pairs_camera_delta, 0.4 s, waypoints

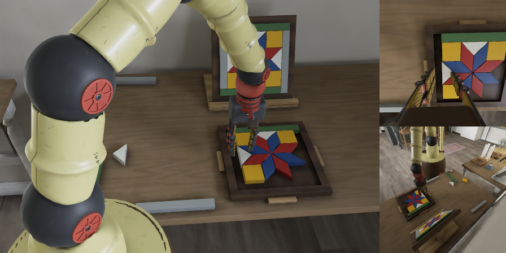R 153 57 1091, 0 72 70, 100 -7 7, 44. Base. Camera 870, 0 -72 -70

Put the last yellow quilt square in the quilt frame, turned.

position x=-142 y=-14 z=+7 rotation rx=+0.1 ry=-6.5 rz=-5.8 grip=+26 | base forward=+0 left=+0 turn_left=+0.0
